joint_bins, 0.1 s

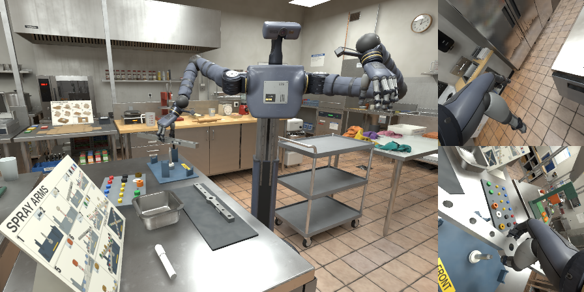R joints 60 140 -110 133 18 -28 70, 148 -579 1095, -12 -21 -97, 86 -51 1, 38, tips 15 16 124, 24 69 125, 5 69 125, -10 43 56, -22 42 51. L joints 80 49 -52 107 62 -97 47, 563 236 1327, 0 0 -100, -100 0 0, 96, tips 15 12 123, 21 -106 124, 4 -106 125, -13 -107 122, -28 -104 102. Torso joints 889. Base. Camera 1385 -203 1392, -96 -7 -26, -7 100 1

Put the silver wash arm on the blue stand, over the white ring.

134 130 120 130 122 121 133 62 128 128 128 128 128 128 128 128 128 128 128 128 128 128 128 128 128 128 128 128 128 128 255 128 128 128 128 128 128 128 128 128 128 128 128 128 128 128 128 128 128 128
